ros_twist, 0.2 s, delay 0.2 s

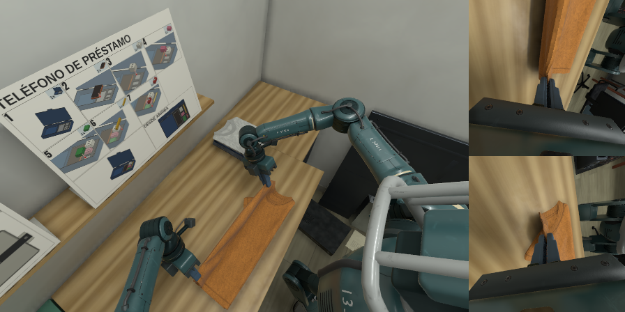R 431 -216 81, -46 0 -89, -89 -1 46, 4. L 421 170 79, -46 -1 -89, -89 -1 46, 4. Base. Camera 241 219 825, 38 -49 -79, -78 -62 0

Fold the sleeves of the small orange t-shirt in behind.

right_twist: {linear: {x: 0.037, y: 0.002, z: -0.040}, angular: {x: -0.03, y: 0.11, z: 0.00}}
right_gripper: {position: 0.003}
left_twist: {linear: {x: 0.029, y: 0.001, z: -0.044}, angular: {x: 0.03, y: 0.11, z: 0.01}}
left_gripper: {position: 0.003}
cmd_vel: {linear: {x: 0.000, y: 0.000}, angular: {z: 0.00}}
